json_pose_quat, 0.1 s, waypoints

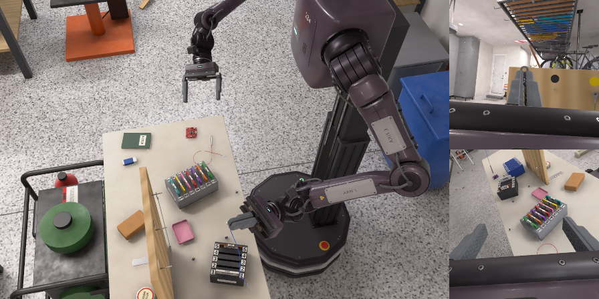R 423 -103 270, 18 88 -43, 92 -31 -25, 110. L 425 477 438, 81 32 50, 37 -93 0, 2. Base. Camera 531 952 1398, -10 -58 -80, -98 18 -1
{"right": {"position": [0.423, -0.103, 0.270], "rotation": [0.392, -0.723, -0.439, -0.362], "gripper": 0.110}, "left": {"position": [0.425, 0.477, 0.438], "rotation": [0.161, -0.491, -0.094, -0.851], "gripper": 0.002}, "base": [0.000, 0.000, 0.000]}

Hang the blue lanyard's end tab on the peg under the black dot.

{"right": {"rotation": [0.392, -0.722, -0.439, -0.362]}, "left": {"position": [0.435, 0.479, 0.433], "rotation": [0.162, -0.491, -0.092, -0.851], "gripper": 0.000}}
